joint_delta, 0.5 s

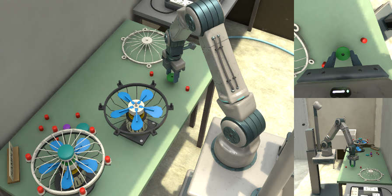R joints 26 32 -18 117 16 34 -108, 398 -294 41, 0 0 -100, -79 61 0, 46. Torso joints 481. Base. Camera 97 746 1199, 24 -59 -77, -93 -37 0

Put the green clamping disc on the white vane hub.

R411351503527408610522490 B500500500
